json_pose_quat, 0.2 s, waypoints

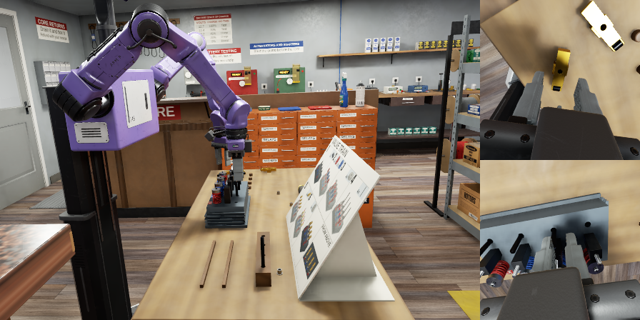R 480 -87 154, 0 0 -100, 9 -100 0, 18. L 334 367 79, 0 0 -100, 86 -51 0, 42. Base. Camera 663 -1134 474, -16 96 -25, 99 15 -5
{"right": {"position": [0.480, -0.087, 0.154], "rotation": [0.000, -0.999, -0.044, -0.002], "gripper": 0.018}, "left": {"position": [0.334, 0.367, 0.079], "rotation": [0.001, -0.870, -0.494, 0.000], "gripper": 0.042}, "base": [0.000, 0.000, 0.000]}

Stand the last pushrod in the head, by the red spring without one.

{"right": {"position": [0.497, -0.141, 0.170], "rotation": [0.000, -0.999, -0.044, -0.001], "gripper": 0.026}}
